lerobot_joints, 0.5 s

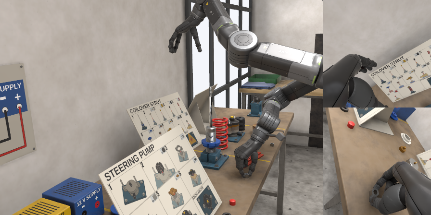R joints 58 11 -96 104 25 -64 58, 339 122 16, 0 0 -100, 70 71 0, 3, tips 15 34 124, 15 61 125, 6 44 68, -10 40 60, -21 39 55. L joints 105 3 -50 51 46 -101 35, 614 48 501, 0 0 -100, -100 0 0, 96, tips 15 12 123, 21 -106 124, 4 -106 125, -13 -107 122, -28 -104 102. Torso joints 320. Base. Camera 78 1254 567, 47 -85 -23, -88 -48 -5
{"right_j1.pos": 58.1, "right_j2.pos": 10.8, "right_j3.pos": -96.0, "right_j4.pos": 103.7, "right_j5.pos": 24.5, "right_j6.pos": -64.3, "right_j7.pos": 58.1, "right_grip.pos": 3, "right_thumb_x.pos": 15.1, "right_thumb_y.pos": 34.0, "right_thumb_z.pos": 123.6, "right_index_x.pos": 15.5, "right_index_y.pos": 60.7, "right_index_z.pos": 125.4, "right_middle_x.pos": 6.4, "right_middle_y.pos": 43.9, "right_middle_z.pos": 68.1, "right_ring_x.pos": -9.6, "right_ring_y.pos": 40.2, "right_ring_z.pos": 60.2, "right_little_x.pos": -21.0, "right_little_y.pos": 39.4, "right_little_z.pos": 54.6, "left_j1.pos": 104.7, "left_j2.pos": 2.6, "left_j3.pos": -49.8, "left_j4.pos": 50.9, "left_j5.pos": 46.4, "left_j6.pos": -101.3, "left_j7.pos": 35.1, "left_grip.pos": 100, "left_thumb_x.pos": 15.1, "left_thumb_y.pos": 12.0, "left_thumb_z.pos": 123.1, "left_index_x.pos": 21.1, "left_index_y.pos": -105.7, "left_index_z.pos": 124.2, "left_middle_x.pos": 4.0, "left_middle_y.pos": -106.2, "left_middle_z.pos": 125.3, "left_ring_x.pos": -12.5, "left_ring_y.pos": -106.9, "left_ring_z.pos": 121.5, "left_little_x.pos": -28.1, "left_little_y.pos": -104.4, "left_little_z.pos": 102.2, "t1.pos": 319.9, "forward.pos": 0.0, "left.pos": 0.0, "turn_left.pos": 0.0}

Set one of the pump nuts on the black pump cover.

{"right_j1.pos": 62.4, "right_j2.pos": 12.4, "right_j3.pos": -94.6, "right_j4.pos": 108.0, "right_j5.pos": 29.3, "right_j6.pos": -66.5, "right_j7.pos": 57.4, "right_grip.pos": 0, "right_thumb_x.pos": 16.2, "right_thumb_y.pos": 46.6, "right_thumb_z.pos": 119.4, "right_index_x.pos": 17.6, "right_index_y.pos": 47.5, "right_index_z.pos": 121.1, "right_middle_x.pos": 6.5, "right_middle_y.pos": 44.0, "right_middle_z.pos": 62.8, "right_ring_x.pos": -10.5, "right_ring_y.pos": 41.9, "right_ring_z.pos": 55.9, "right_little_x.pos": -21.3, "right_little_y.pos": 41.2, "right_little_z.pos": 50.8, "left_j1.pos": 104.7, "left_j2.pos": 2.6, "left_j3.pos": -49.8, "left_j4.pos": 50.8, "left_j5.pos": 46.4, "left_j6.pos": -101.3, "left_j7.pos": 35.1, "left_grip.pos": 100, "left_thumb_x.pos": 15.1, "left_thumb_y.pos": 12.0, "left_thumb_z.pos": 123.1, "left_index_x.pos": 21.1, "left_index_y.pos": -105.7, "left_index_z.pos": 124.2, "left_middle_x.pos": 4.0, "left_middle_y.pos": -106.2, "left_middle_z.pos": 125.3, "left_ring_x.pos": -12.5, "left_ring_y.pos": -106.9, "left_ring_z.pos": 121.5, "left_little_x.pos": -28.1, "left_little_y.pos": -104.4, "left_little_z.pos": 102.2, "t1.pos": 319.8, "forward.pos": 0.0, "left.pos": 0.0, "turn_left.pos": 0.0}
